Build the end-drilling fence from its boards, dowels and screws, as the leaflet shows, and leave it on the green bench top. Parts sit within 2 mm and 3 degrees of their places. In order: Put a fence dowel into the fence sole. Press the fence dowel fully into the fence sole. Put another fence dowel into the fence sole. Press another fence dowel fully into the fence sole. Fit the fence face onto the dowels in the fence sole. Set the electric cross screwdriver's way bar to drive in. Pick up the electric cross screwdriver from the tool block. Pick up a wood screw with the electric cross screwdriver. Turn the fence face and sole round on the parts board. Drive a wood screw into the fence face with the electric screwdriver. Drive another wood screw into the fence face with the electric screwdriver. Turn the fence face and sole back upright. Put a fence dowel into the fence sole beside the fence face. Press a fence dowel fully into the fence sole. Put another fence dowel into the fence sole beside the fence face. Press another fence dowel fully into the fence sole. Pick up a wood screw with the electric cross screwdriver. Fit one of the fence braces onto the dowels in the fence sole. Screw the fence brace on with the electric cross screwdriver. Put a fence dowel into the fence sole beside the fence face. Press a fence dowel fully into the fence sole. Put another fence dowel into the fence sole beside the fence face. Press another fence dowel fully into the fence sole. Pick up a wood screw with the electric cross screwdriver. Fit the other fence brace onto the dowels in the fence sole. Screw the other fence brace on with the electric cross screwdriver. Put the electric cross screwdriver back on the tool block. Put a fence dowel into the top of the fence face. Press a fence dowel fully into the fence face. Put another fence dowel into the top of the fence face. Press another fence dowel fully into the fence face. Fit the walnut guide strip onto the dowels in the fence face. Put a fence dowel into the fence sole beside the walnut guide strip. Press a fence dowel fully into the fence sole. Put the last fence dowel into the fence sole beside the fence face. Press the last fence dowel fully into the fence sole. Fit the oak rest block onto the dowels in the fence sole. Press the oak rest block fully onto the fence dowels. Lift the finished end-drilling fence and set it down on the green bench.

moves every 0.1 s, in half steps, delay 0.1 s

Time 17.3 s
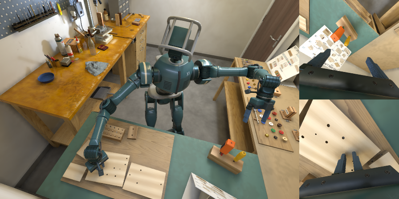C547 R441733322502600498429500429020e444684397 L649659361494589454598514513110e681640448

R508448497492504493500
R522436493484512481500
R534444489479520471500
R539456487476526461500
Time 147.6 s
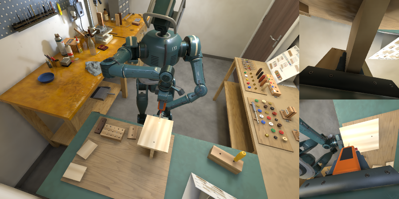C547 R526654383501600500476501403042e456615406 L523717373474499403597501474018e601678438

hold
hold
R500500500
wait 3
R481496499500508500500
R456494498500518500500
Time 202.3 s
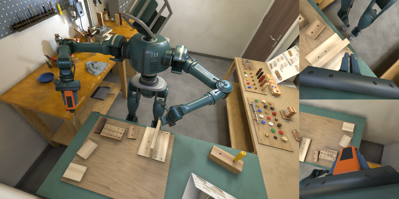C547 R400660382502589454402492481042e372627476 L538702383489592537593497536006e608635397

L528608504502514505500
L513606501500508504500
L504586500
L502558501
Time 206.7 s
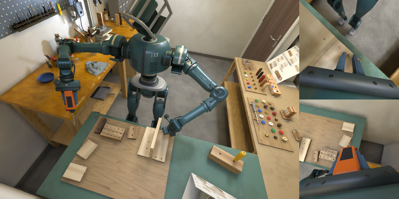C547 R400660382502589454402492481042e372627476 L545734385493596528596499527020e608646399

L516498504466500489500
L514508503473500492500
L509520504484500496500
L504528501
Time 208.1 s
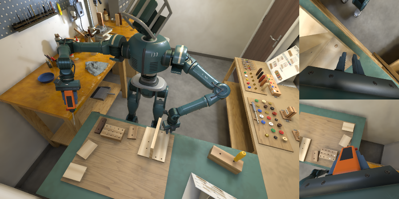C547 R400660383502588453402492481042e372627476 L547735385498600499596502527020e613645402

R545514506513484505500 L508500501
R568526513521476508500 L510472497
R584536521525468507500 L512440485
R590546523527466508500 L520422465
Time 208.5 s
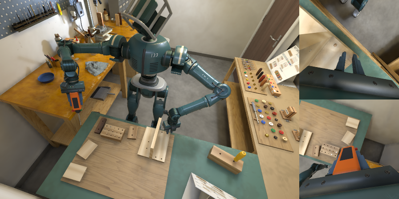C547 R409663384503593462405491470042e373627470 L548733385500600500596500527020e613644403

R586554522526466510500 L530422443
R582562520524468509500 L537430426
R576566520525470507500e530510432 L537442424e506468502
R572568519523472507500e534512432 L532458439e499478497
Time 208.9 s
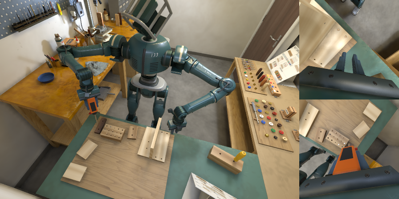C547 R427675388503598482416493446042e377628455 L554717374500600500596500527020e618637406

R565564516519474505500e533514440 L523476457
R549550512515480506500e528514453 L512492481
R531530509509488504500e523514468 L502498494
R513512505e509510488
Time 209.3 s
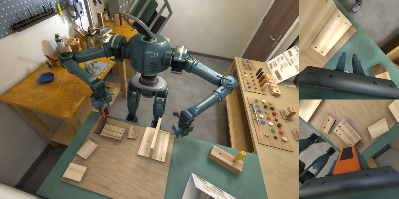C547 R441689391500600498428499430042e384631442 L559711364500600500596500527020e618634406

Re500504500
hold
hold
hold
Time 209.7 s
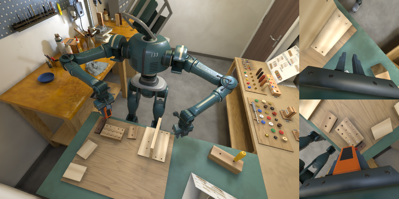C547 R443690392500600499430500429042e385633441 L559711364500600500596500527020e618634405

R500498500
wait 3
R500500500
R499502497
R500506496502498501500
R500508496503498499500
R500508496
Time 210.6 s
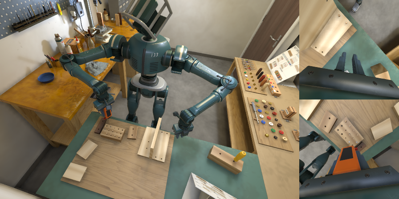C547 R442691391500600500430500429042e385633440 L559711364500600500596500527020e618634405

R498508495
R500508496
R501508498
R500506500
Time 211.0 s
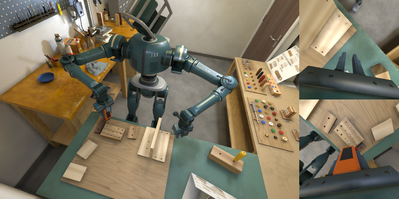C547 R442693390500600500430501428042e386634440 L559711364500600500596500527020e618634405

R500506500
R500504500
R500504500
R500504500
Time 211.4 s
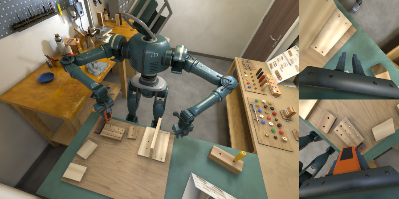C547 R442695390500600501430501428042e386635440 L559711364500600500596500527020e618634405

R500506500
R500508500
R500498500
hold
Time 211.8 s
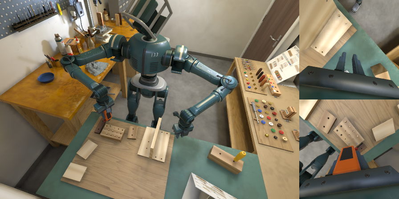C547 R442695390500600500430501428042e386635440 L559711364500600500596500527020e618634405

hold
hold
hold
hold
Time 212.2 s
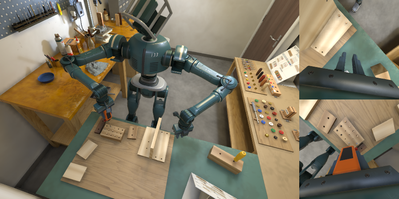C547 R442695390500600501430501428042e386635440 L559711364500600500596500527020e618634405

R500502500
R500506500
hold
hold
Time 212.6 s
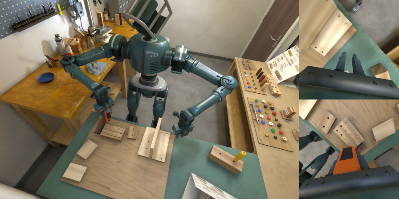C547 R442696390500600500430501428042e386635440 L559711364500600500596500527020e618634405

R500498500
R500492500
R500486500
R500480500
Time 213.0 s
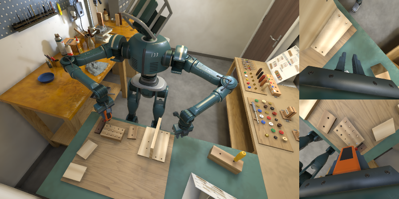C547 R442695390500600501430501428042e386635440 L559711364500600500596500527020e618634405

R500476500
R500474500
R500474500
R500472500
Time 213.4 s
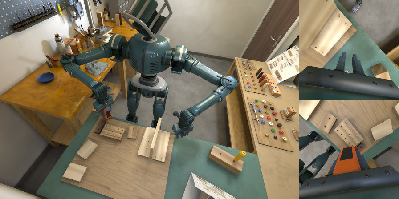C547 R442691390500600500430501428042e386633440 L559711364500600500596500527020e618634405

R500470500
R500470500
R500474500
R500476500
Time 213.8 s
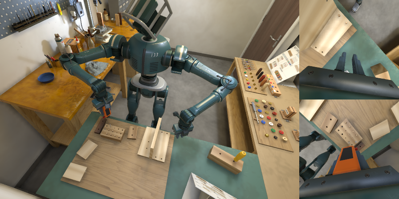C547 R442685390500600500430501428042e386631440 L559711364500600500596500527020e618634405

hold
R501494498
hold
R500498500
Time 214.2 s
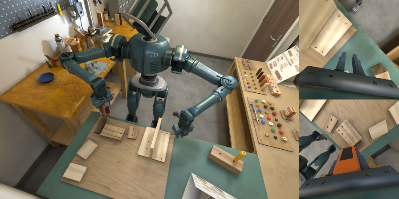C547 R442682390500600500430501428042e386630440 L559711364500600500596500527020e618634405

R500494500 L500498500
R502478501 L493486502
R504456500 L484468503
R509426499 L473448505
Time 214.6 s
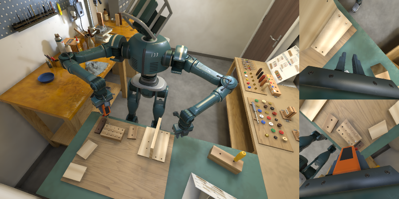C547 R442681390501600500430501428042e386629440 L558710364500600500596500527020e618634405

R511406498 L465434508
R511416500 L457426507
R508442501 L452432508
R504470500 L459448508
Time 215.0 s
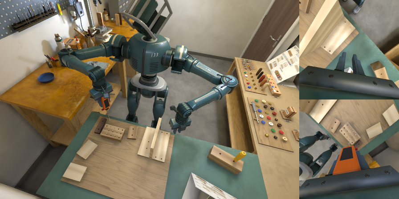C547 R444664390500600500430501428042e388622438 L551696365500600500596500527020e615630403

L470466506
L486484503
hold
L500500500
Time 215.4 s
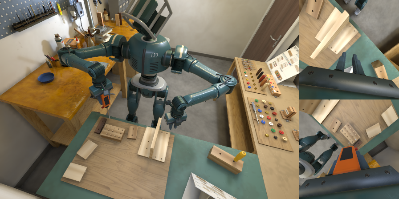C547 R445660390500600501430501428042e388620438 L544688367501600500596499527020e612628399

hold
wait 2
B500500498
B500500490
B500500479
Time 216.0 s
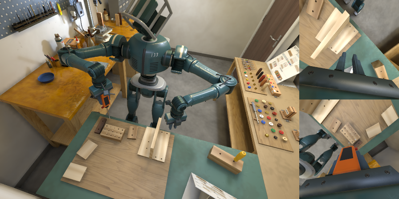C547 R444660391500600501430501429042e388621438 L544688366500600500597500526020e612628399

B500500468
B500500458
B500500449
B500500441
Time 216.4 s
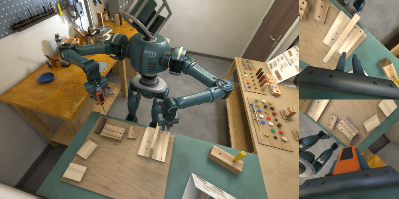C547 R435660398501600500423501436042e385621449 L531688363500600500599500516020e604628390

B500500434
B500500428
B500500424
B500500421
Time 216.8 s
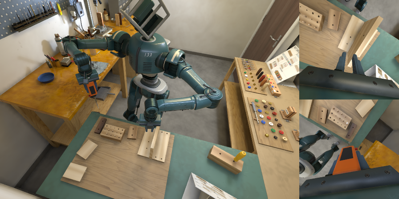C547 R419660414501600500412501453042e380621473 L506688361501600500600499495020e584628373

B500500421
B500499421
B500499423
B500500428
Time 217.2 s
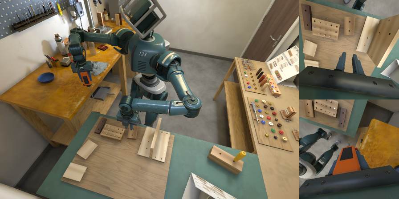C547 R405660437501600500403501476042e381621504 L477688365501600500596499472020e555628358

B500500433
B500500439
B500500447
B500500456
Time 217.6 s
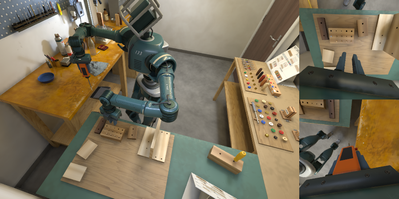C547 R398660458501600500400501495042e388621529 L455688373501600500589499454020e529628351

B500500466
B500500477
B500500487
hold
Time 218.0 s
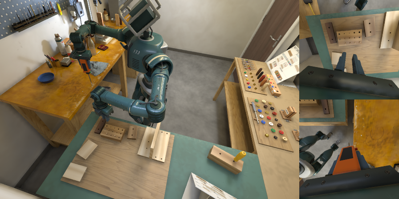C547 R396660468501600500400501504042e394621541 L444688378501600500584499446020e514628350

hold
hold
hold
hold
R486490510495506502500 L486512491495500502540
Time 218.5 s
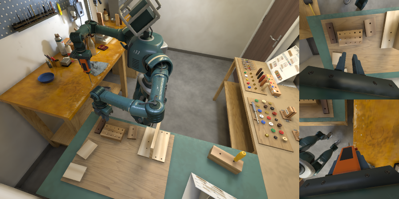C547 R396660468501600500400501504042e394621542 L444688378500600500584499445020e513628350

R468482522489514507500 L472528479492498505540
R441478542481526512500 L455546466486496510540
R422478558475536514500 L442562456481496512540
R411486567470540517500 L436576454479496511540
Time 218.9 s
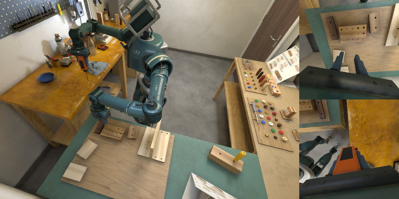C547 R389658473495600492401497515042e396621551 L439694374497600494585499447038e510630350

R405494569470542518500 L438582455481496512540
R408504568470542518500 L442586456482496513540
R416510564472538517500 L447590459482496513540
R434514550480528514500 L450590462482496513532
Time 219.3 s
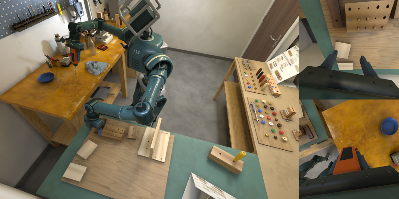C547 R370656488478594474412492546042e405626571 L425711365489597480586499449074e500637352

R456514532486520508500 L453586465483496511500
R480510514494510504500 L463570473488498508500
R496502505 L477548483492498505500e475522516
L488522491e484506509
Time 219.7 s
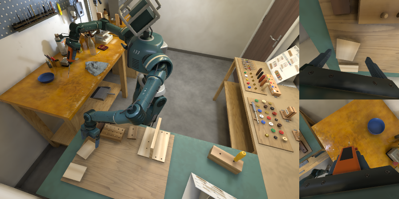C547 R359660496467589468421492560042e410628579 L415730357483593468588500452106e490647358

R502496501
hold
hold
L501500498
hold
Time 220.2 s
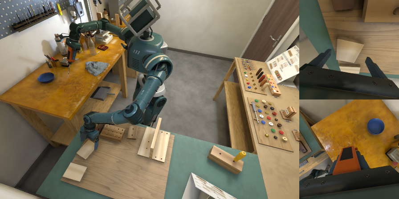C547 R359659496467589468421492560042e410628579 L414732357482593467588500452106e489647358

hold
hold
L499510502
L497524501502502501500
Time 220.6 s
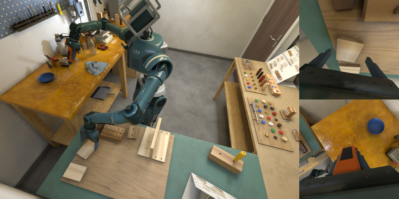C547 R359659496467589468421492560042e410628579 L414733356482593467588500452106e489647358

L496536500
L496542500
L497536501
L500522500
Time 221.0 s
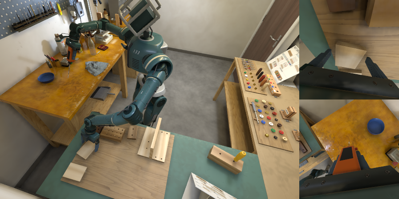C547 R359659496467589468421492560042e410628579 L413740357482593468588500452106e487650360

hold
hold
L500500500
hold
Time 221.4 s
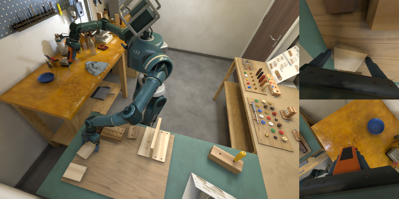C547 R359659496467589468421492560042e410628579 L413742357482593468588501452106e487652361

L500500500502500501460
L500500500502500501460
L500500500500500500460
L500500500500500500460
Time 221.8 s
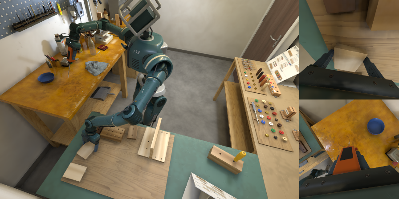C547 R359659496467589468421492560042e410628579 L413742357481593469588501452087e487652361

L500500500500500500460
L500500500500500500490
L500500500500500500490
L500500500500500500490
hold
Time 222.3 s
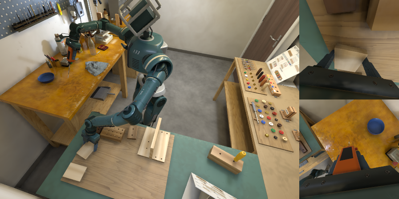C547 R359659496467589468421492560042e410628579 L413742357482593468588501452081e487652361

hold
hold
hold
L501488498
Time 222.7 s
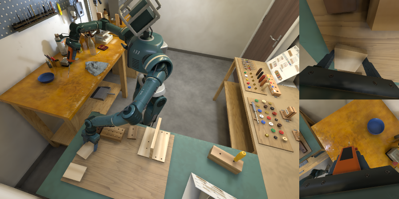C547 R359659496467589468421492560042e410628579 L413742357482593468588501452081e487652361

L501474498
L500454500502498501500
L502438501507496503500
L504426500518490505500
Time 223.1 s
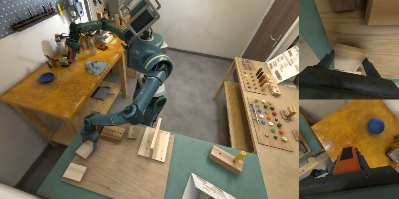C547 R359659496467589468421492560042e410628579 L413735357482593469588502452081e488649359

L506424500530482505500
L508434501540474507500
L508448501546470509500
L509462499548470508500
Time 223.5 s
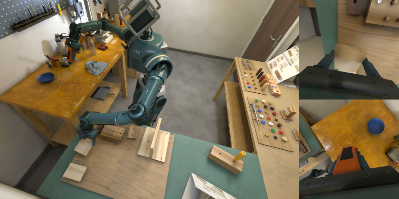C547 R359659496467589468421492560042e410628579 L415720357480598490594515469081e496643355

L506470500548470508500
L506476500548470510500
L506478500550470510500
L506482500550470508500
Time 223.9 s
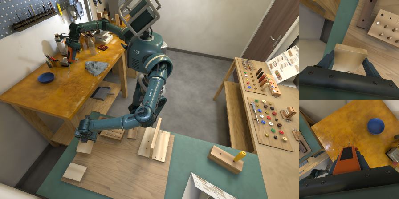C547 R359660496467589468421492560042e410628579 L416714357473594520596527498081e503643353

L506484500550468508500
L506488500548470510500
L505492498548470510500
L503494497550470508500
